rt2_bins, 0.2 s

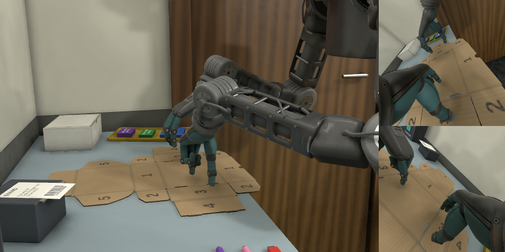R 448 -84 57, 4 -4 -100, 90 44 2, 66, tips 15 8 125, 20 88 126, 4 90 125, -12 90 122. L 402 121 27, -1 3 -100, -50 86 3, 56, tips 15 1 124, 15 -95 125, 6 -44 74, -10 -40 66. Base. Camera 366 1053 349, 6 -97 -21, -100 -6 -2

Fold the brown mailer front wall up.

0 102 152 132 140 114 141 111 128 124 128 129 130 128 128 126 128 128 128 128 128 128 119 128 128 128 108 128 128 128 128 128 128 128 128 128 128 128 128 128 128 128
